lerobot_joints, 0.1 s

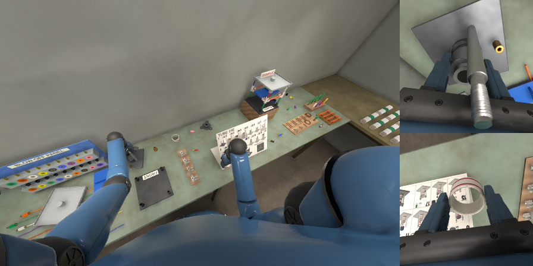R joints 3 -9 126 0 -112 -15, 382 -230 177, 9 -1 -100, -21 98 -3, 57. L joints 17 31 53 -3 -82 44, 599 384 71, 3 7 -100, -87 50 1, 49. Torso joints 785. Base. Camera 103 -13 902, 58 -11 -81, -19 -98 0
{"right_j1.pos": 2.7, "right_j2.pos": -8.6, "right_j3.pos": 126.2, "right_j4.pos": -0.1, "right_j5.pos": -112.3, "right_j6.pos": -15.2, "right_grip.pos": 61, "left_j1.pos": 16.7, "left_j2.pos": 31.4, "left_j3.pos": 53.4, "left_j4.pos": -3.2, "left_j5.pos": -81.9, "left_j6.pos": 43.9, "left_grip.pos": 53, "t1.pos": 785.4, "forward.pos": 0.0, "left.pos": 0.0, "turn_left.pos": 0.0}

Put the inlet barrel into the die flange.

{"right_j1.pos": 2.8, "right_j2.pos": -8.6, "right_j3.pos": 126.2, "right_j4.pos": -0.1, "right_j5.pos": -112.3, "right_j6.pos": -15.2, "right_grip.pos": 48, "left_j1.pos": 16.6, "left_j2.pos": 31.4, "left_j3.pos": 52.8, "left_j4.pos": -3.2, "left_j5.pos": -81.2, "left_j6.pos": 44.0, "left_grip.pos": 40, "t1.pos": 785.5, "forward.pos": 0.0, "left.pos": 0.0, "turn_left.pos": 0.0}
